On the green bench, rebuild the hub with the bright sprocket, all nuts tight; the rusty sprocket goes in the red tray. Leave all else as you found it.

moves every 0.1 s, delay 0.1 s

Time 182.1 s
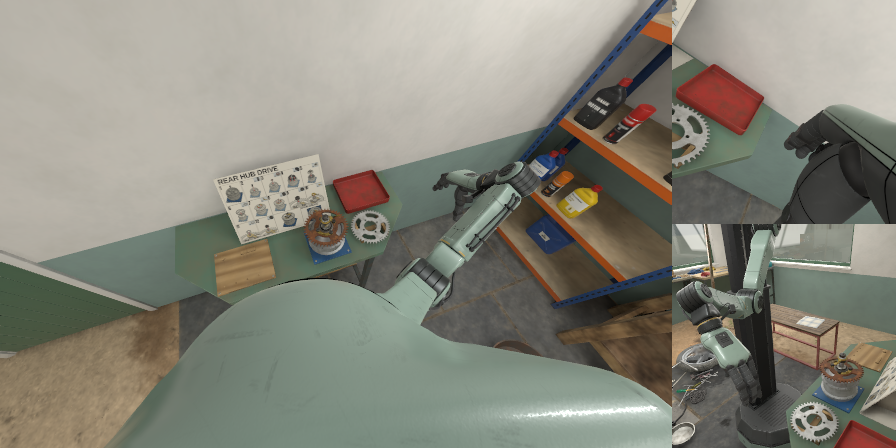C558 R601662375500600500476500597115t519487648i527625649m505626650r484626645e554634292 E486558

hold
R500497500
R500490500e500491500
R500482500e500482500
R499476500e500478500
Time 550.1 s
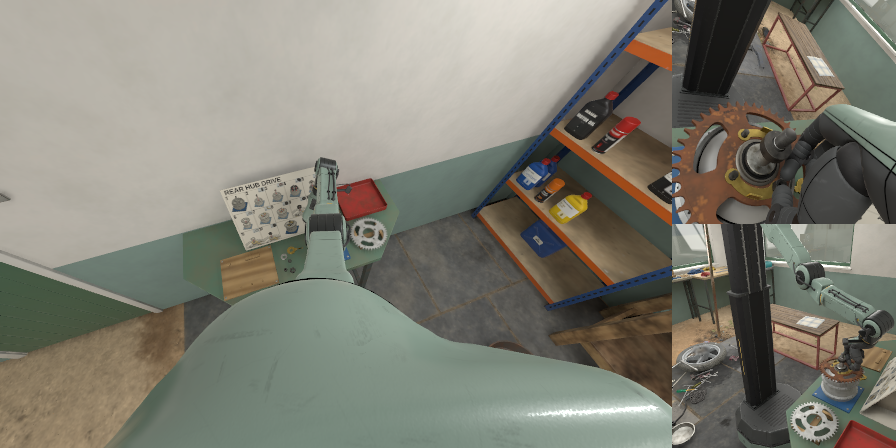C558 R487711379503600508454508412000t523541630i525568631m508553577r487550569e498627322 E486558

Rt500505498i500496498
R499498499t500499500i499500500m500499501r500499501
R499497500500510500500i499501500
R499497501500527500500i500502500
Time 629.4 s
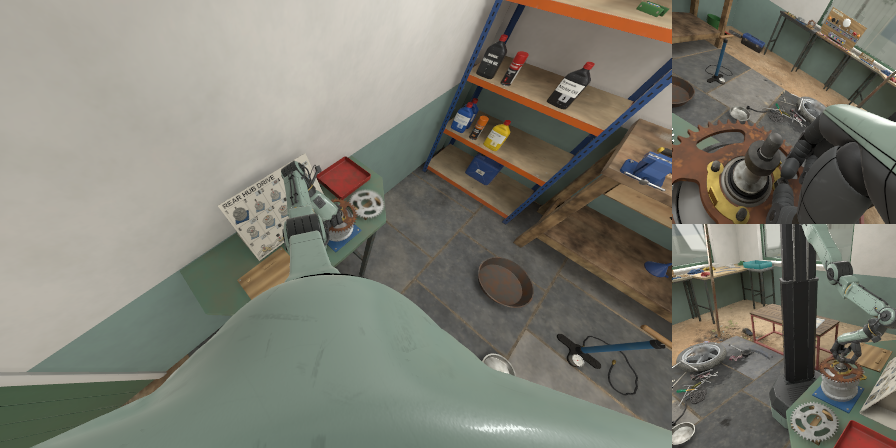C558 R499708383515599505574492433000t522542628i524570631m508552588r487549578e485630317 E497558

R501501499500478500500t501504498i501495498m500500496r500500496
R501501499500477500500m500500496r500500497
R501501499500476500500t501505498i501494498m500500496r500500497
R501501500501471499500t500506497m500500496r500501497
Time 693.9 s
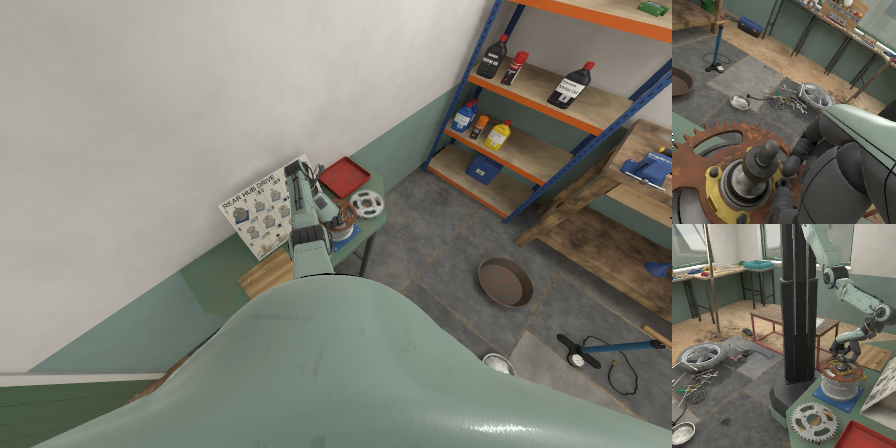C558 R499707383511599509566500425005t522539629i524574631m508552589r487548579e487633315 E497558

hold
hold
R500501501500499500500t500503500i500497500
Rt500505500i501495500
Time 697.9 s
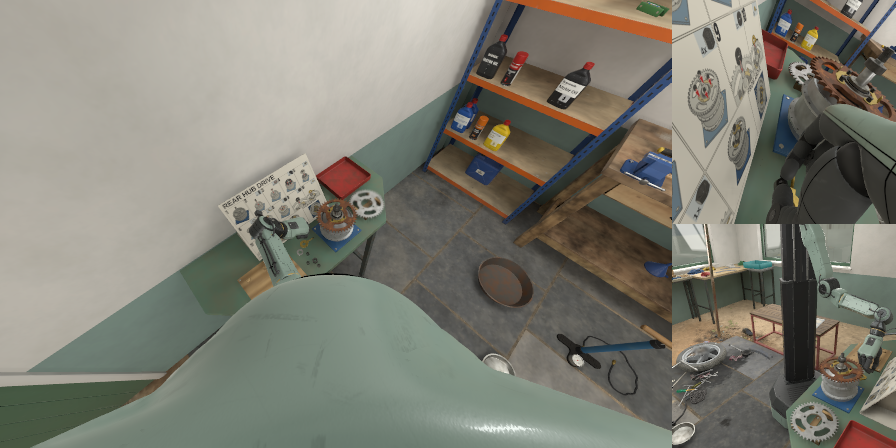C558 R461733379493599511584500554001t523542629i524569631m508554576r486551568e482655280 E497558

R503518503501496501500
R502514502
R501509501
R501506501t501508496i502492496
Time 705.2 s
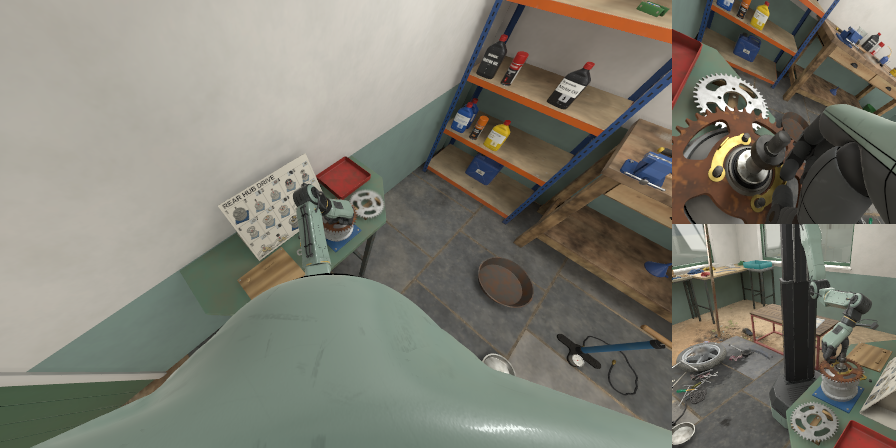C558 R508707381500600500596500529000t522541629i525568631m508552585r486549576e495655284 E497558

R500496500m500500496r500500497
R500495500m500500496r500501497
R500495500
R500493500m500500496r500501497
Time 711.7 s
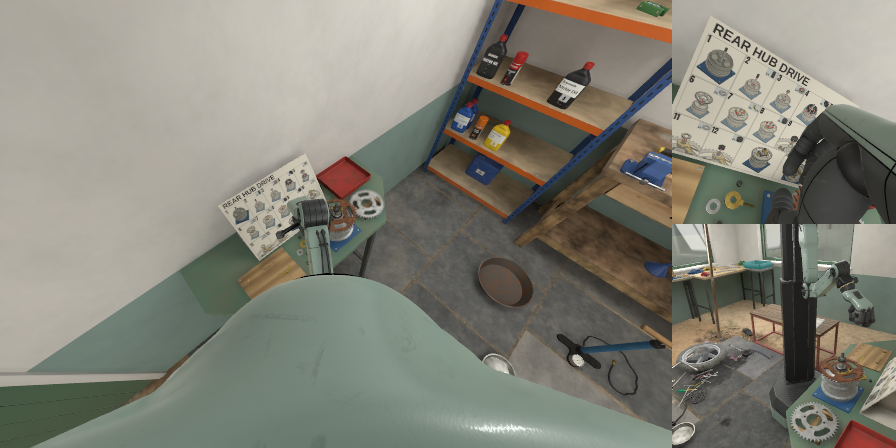C558 R472679359500600501458499591007t522538629i524575631m508552590r486548580e501663258 E497558

hold
hold
hold
B500500498
B500500492
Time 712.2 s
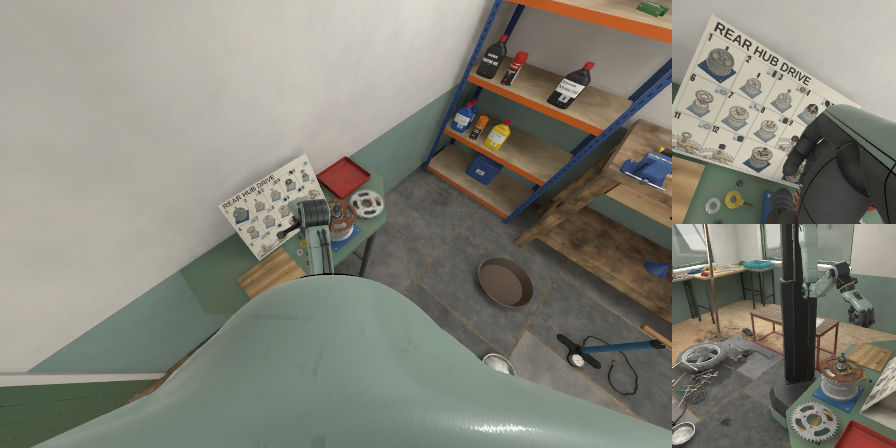C558 R472680359500600500458499591007t522538629i524575631m508552590r486548580e501663258 E497558

B500500484
B500500477
B500500471
R501500500 B500500465
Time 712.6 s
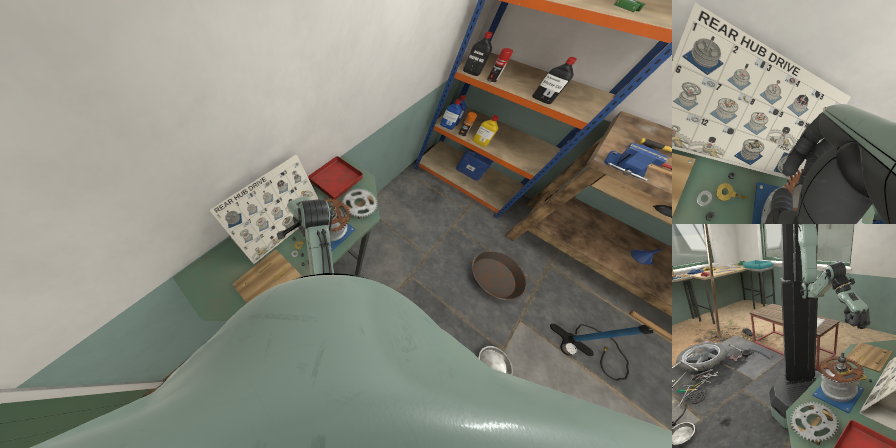C558 R472680359500600500458499591007t522538629i524575631m508552590r486548580e501663258 E497558

B500500459
B500500454
B500500449
R501500500 B500500445
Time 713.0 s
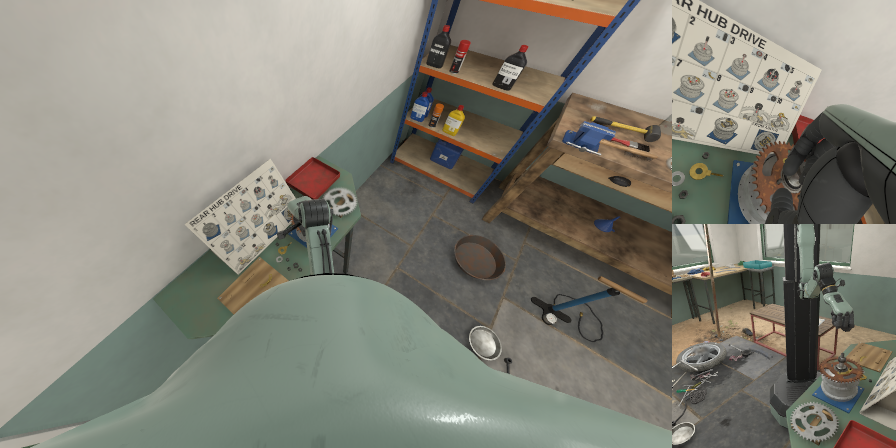C558 R473680359500600500458499591007t522538629i524575631m508552590r486548580e501663258 E497558

B500500441
B500500438
B500500435
B500500434
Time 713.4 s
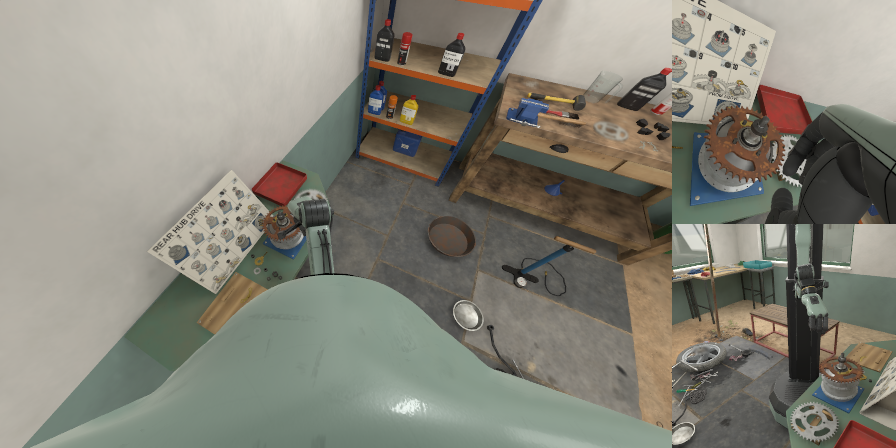C558 R473680359500600500458499591007t522538629i524575631m508552590r486548580e501663258 E497558

B500500433
B500500433
B500500433
B500500434
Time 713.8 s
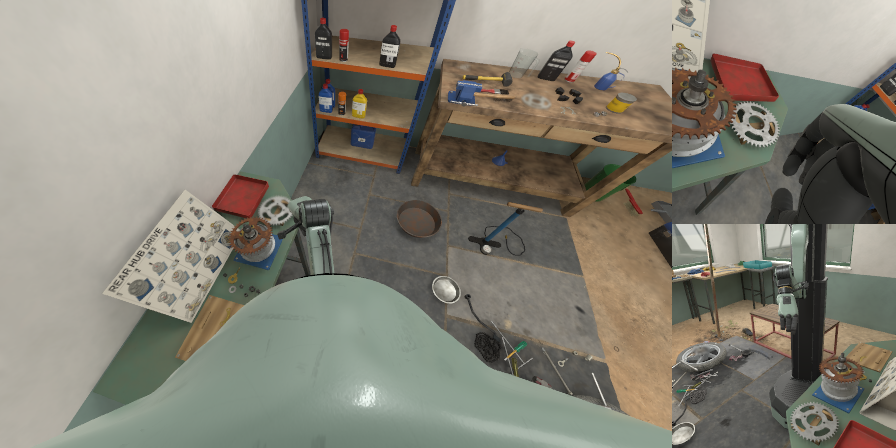C558 R473680359500600500458499591007t522538629i524575631m508552590r486548580e501663258 E497558

B500500436
B500500439
B500500442
B500500446
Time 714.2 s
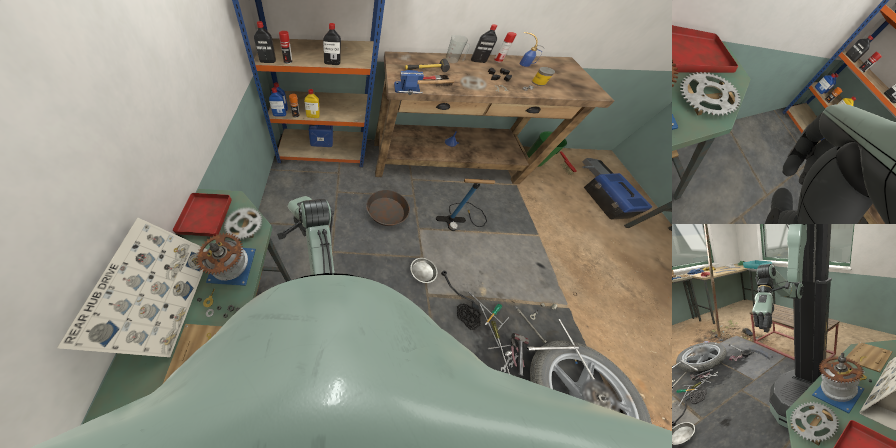C558 R473680359499600500458499591007t522538629i524575631m508552590r486548580e501663258 E497558

B500500451
B500500456
B500500461
R499500500 B500500466
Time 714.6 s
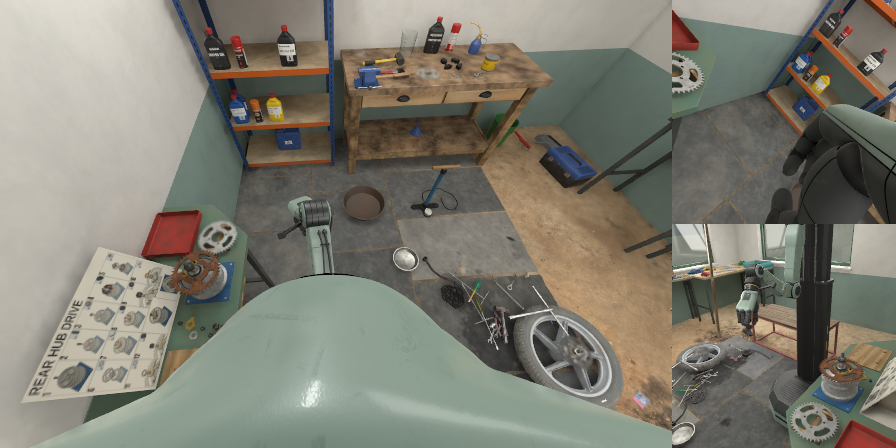C558 R473680359499600500458499591007t522538629i524575631m508552590r486548580e501663258 E497558

B500500473
B500500479
B500500486
R499500500 B500500493
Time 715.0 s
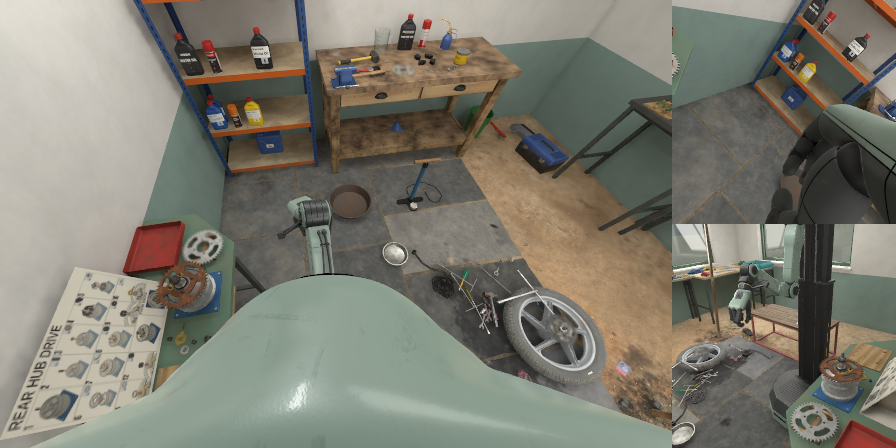C558 R473680359499600500458499591007t522538629i524575631m508552590r486548580e501663258 E497558

B502500499
B508500501
B516500501
B524500500
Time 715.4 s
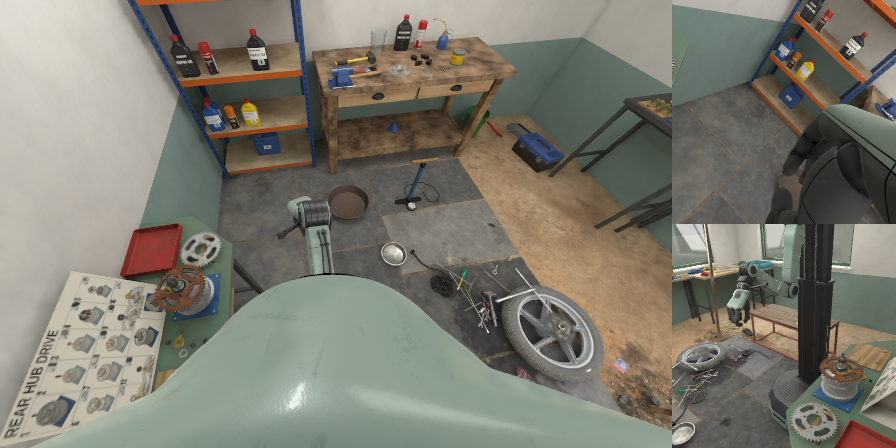C558 R472679360500600501458499591007t522538629i524575631m508552590r486548580e501663260 E497558

B531500500
R500501502 B537500501
B543500501
B549500501
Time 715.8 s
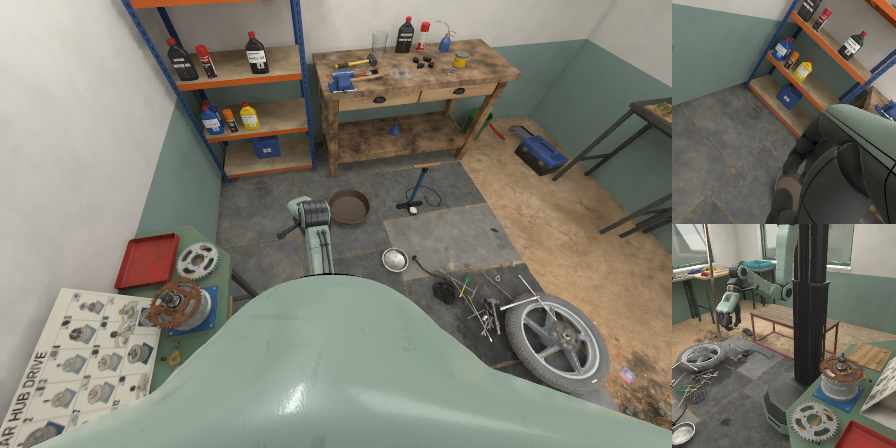C558 R472680359500600501458499591007t522538629i524575631m508552590r486548580e501663259 E497558

B554500500
B557500500
B559500500
B561500501
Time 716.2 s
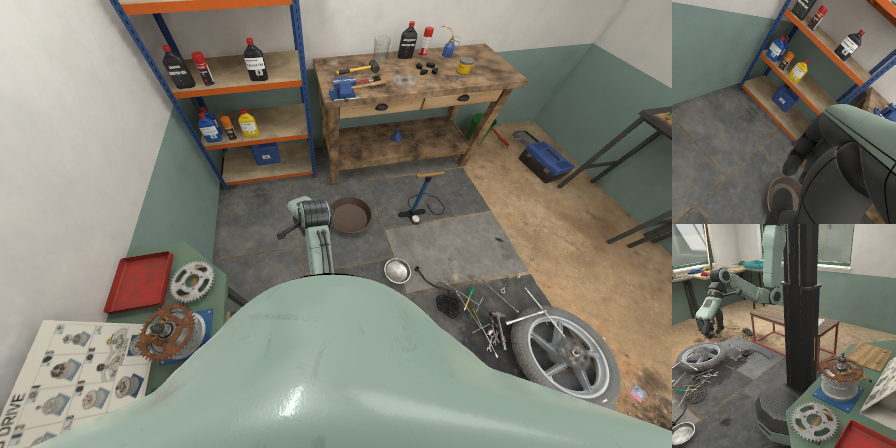C558 R472680359500600500458499591007t522538629i524575631m508552590r486548580e501663258 E497558

B562500501
B562500501
B560500500
B558500500
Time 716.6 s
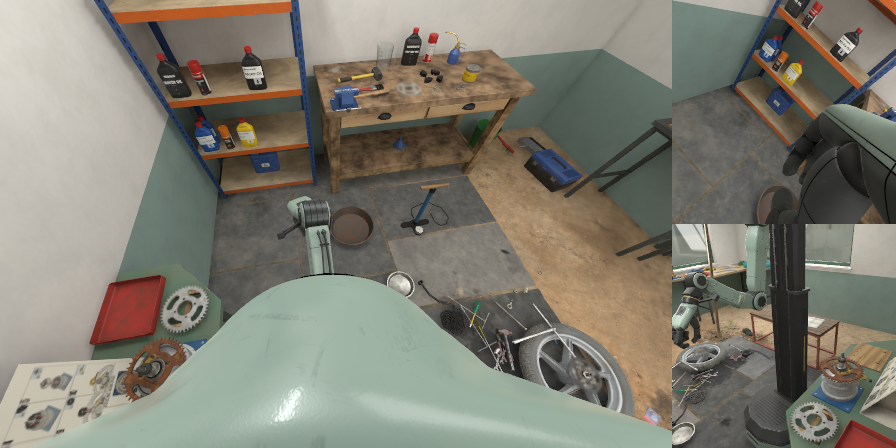C558 R472680359500600500458499591007t522538629i524575631m508552590r486548580e501663258 E497558

B555500500
B550500501
B545500501
B540500500
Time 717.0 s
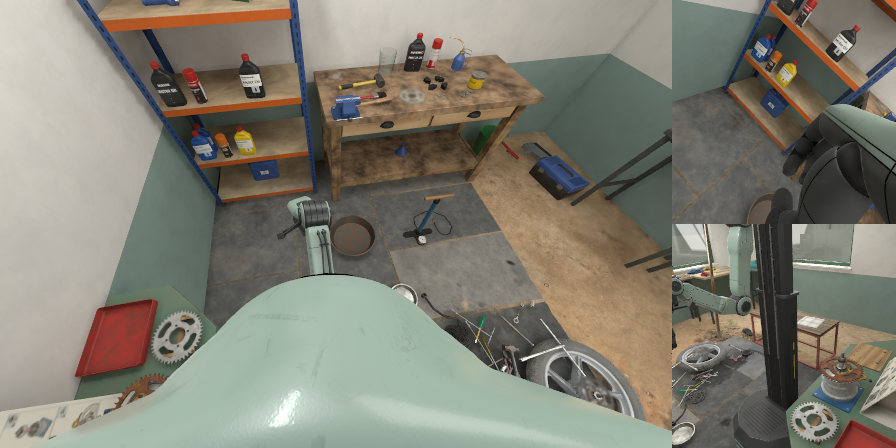C558 R472680359500600500458500591007t522538629i524575631m508552590r486548580e501663258 E497558

B533500500
B526500500
B519500500
B511500500
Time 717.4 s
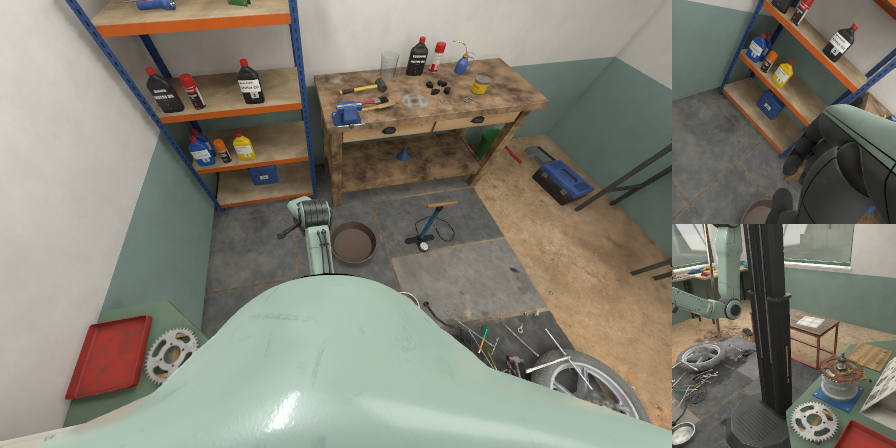C558 R472680359500600500458500591007t522538629i524575631m508552590r486548580e501663258 E497558

hold
B500500503
B499500508
B500500514
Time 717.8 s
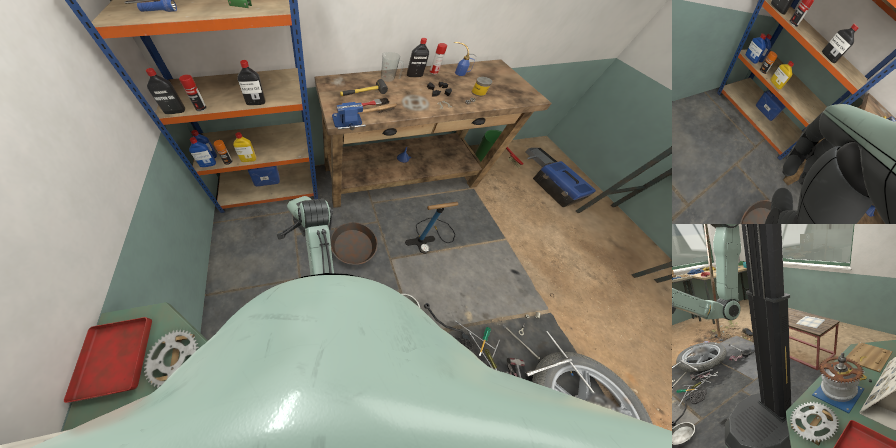C558 R472680359500600500458499591007t522538629i524575631m508552590r486548580e501663259 E497558

B500500519
B500500523
R499500500 B500500528
B500500532
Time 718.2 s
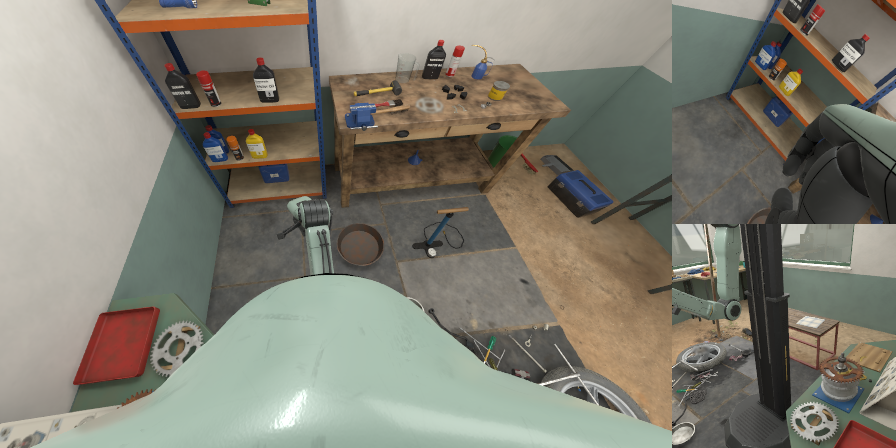C558 R472680359500600500458499591007t522538629i524575631m508552590r486548580e501663258 E497558

B500500537
B500500541
B500500545
R499500500 B500500548
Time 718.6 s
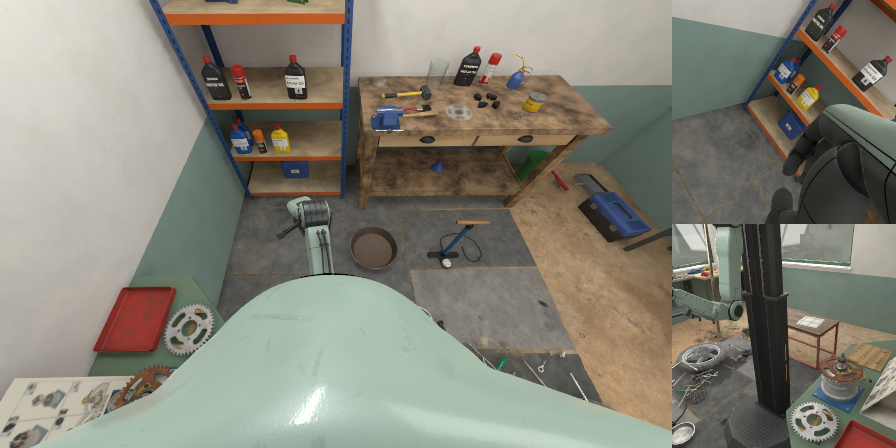C558 R472680359500600500458499591007t522538629i524575631m508552590r486548580e501663258 E497558

B500500552
B500500555
B500500558
B500500561
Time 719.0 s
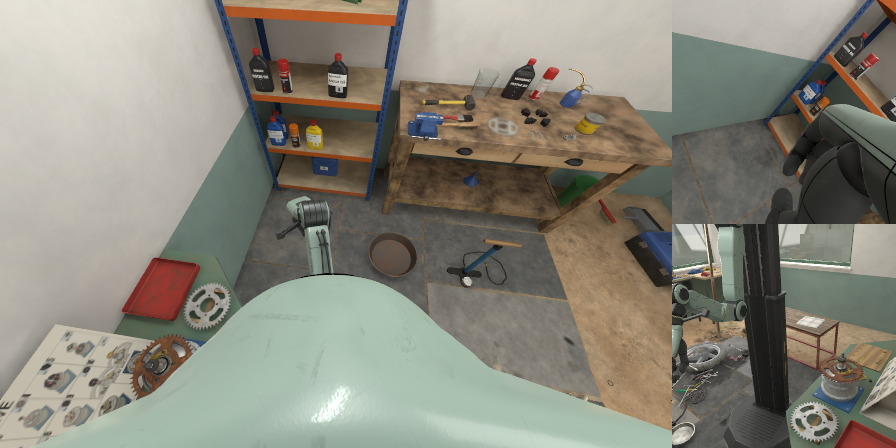C558 R472680359500600500458499591007t522538629i524575631m508552590r486548580e501663258 E497558

B500500563
B500500565
R500500499500499500500 B500500567
B500500568
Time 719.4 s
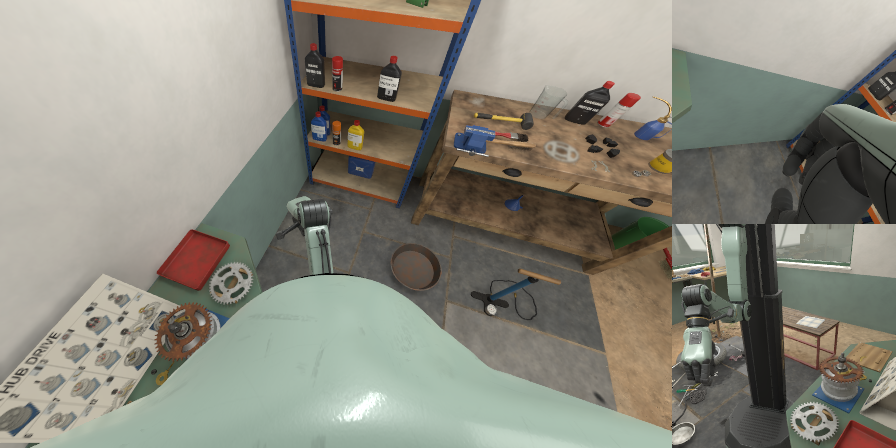C558 R472680359500600500457499590007t522538629i524575631m508552590r486548580e501663258 E497558

R500500500 B500500569
B500500570
B500500570
B500500569
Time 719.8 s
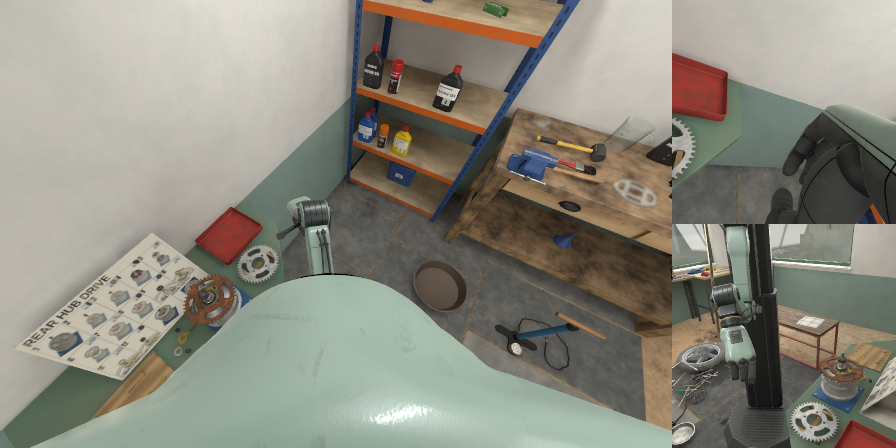C558 R472680359500600500457500590007t522538629i524575631m508552590r486548580e501663258 E497558

B500500568
B500500568
B500500567
B500500565
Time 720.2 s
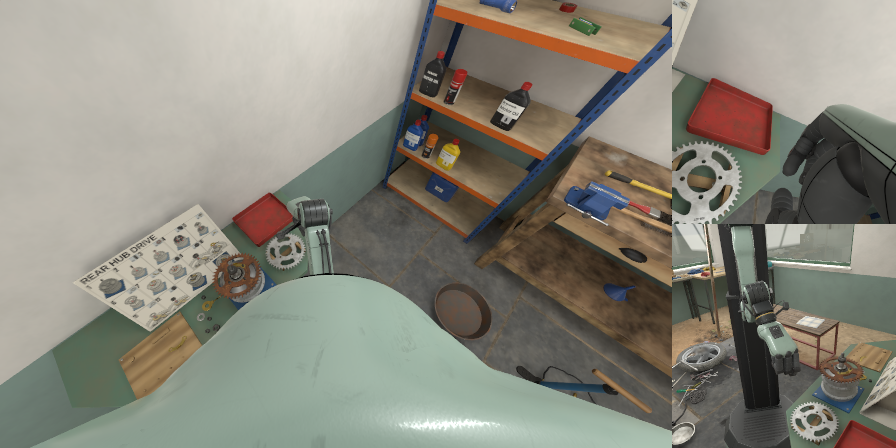C558 R472680359500600500457500590007t522538629i524575631m508552590r486548580e501663258 E497558

B500500563
B500500561
B500500558
B500500554
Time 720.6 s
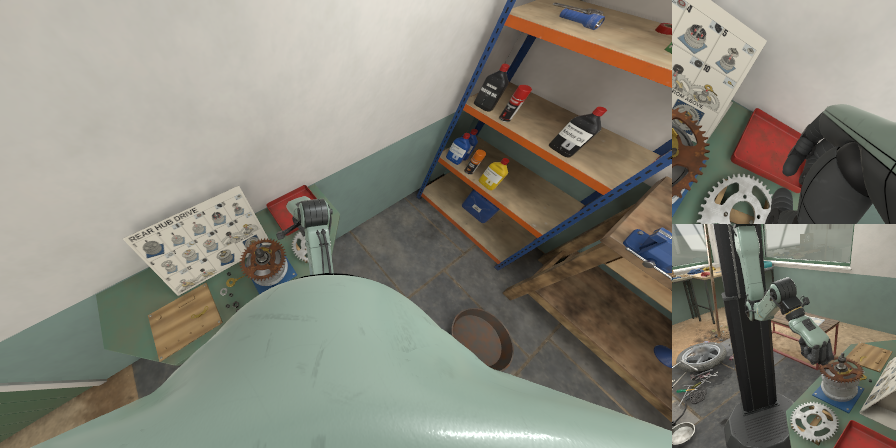C558 R472680359500600500457500590007t522538629i524575631m508552590r486548580e501663259 E497558

B500500552
B500500549
B500500545
B500500540
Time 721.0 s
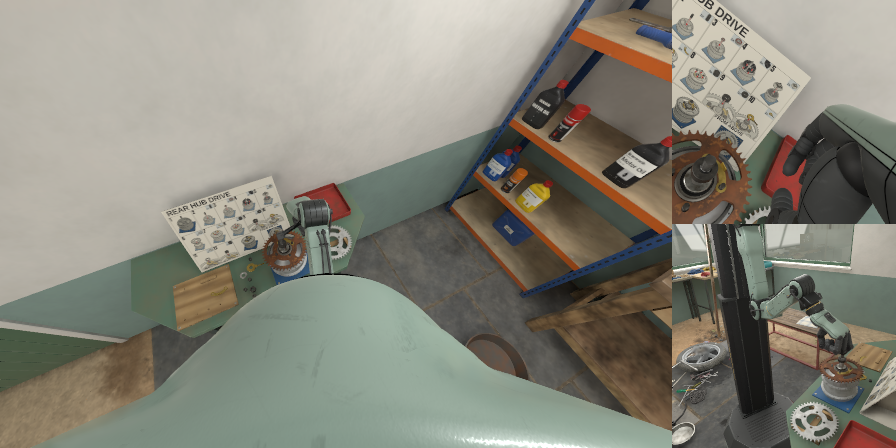C558 R472680359500600500457500590007t522538629i524575631m508552590r486548580e501663258 E497558

R501500500 B500500536
B500500532
B500500528
B500500523
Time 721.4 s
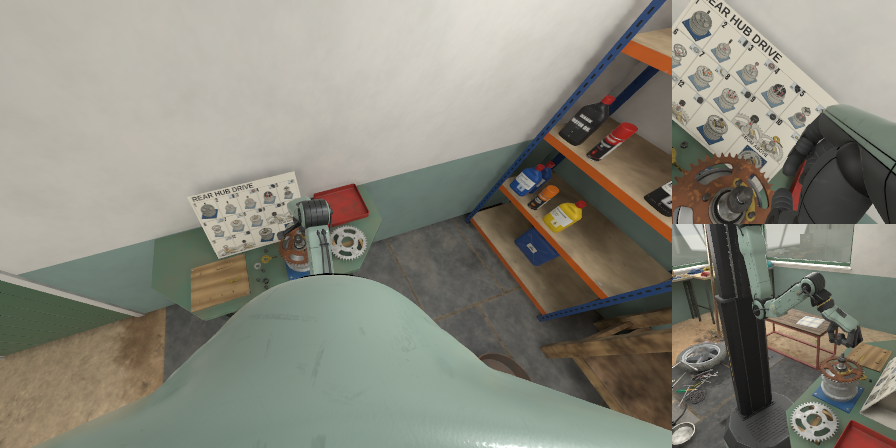C558 R472680359500600500457500590007t522538629i524575631m508552590r486548580e501663258 E497558

B500500518
R501500500500501500500 B500500512
B500500507
B500500503
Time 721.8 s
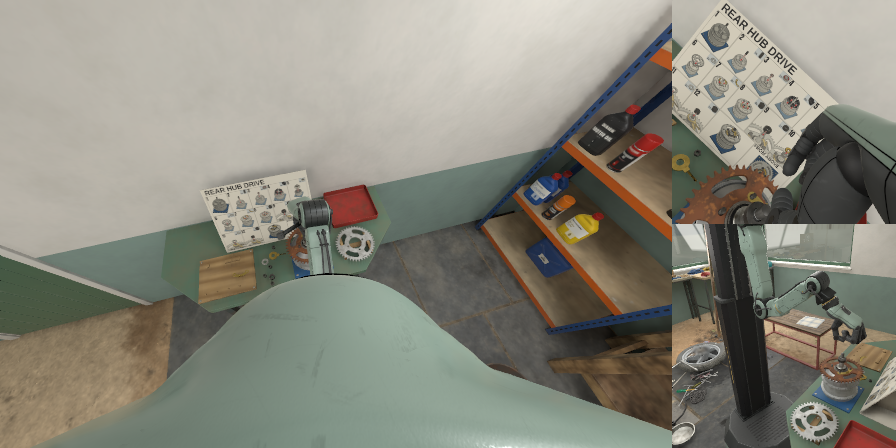C558 R472680359500600500458500591007t522538629i524575631m508552590r486548580e501663258 E497558

hold
hold
R500497500500499500500
R501494501500498500500
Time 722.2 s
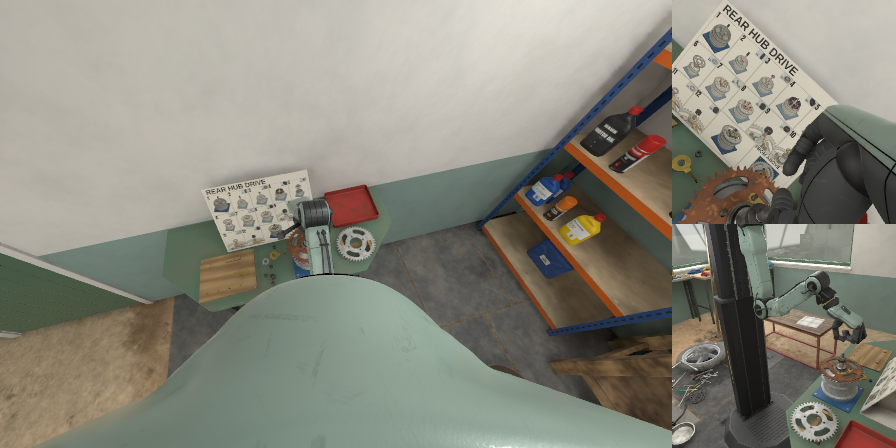C558 R472679359500600500457500591007t522538629i524575631m508552590r486548580e501663259 E497558

R502496503500495500500
R503500505500491500500
R506506509500486500500
R507510511500482500500
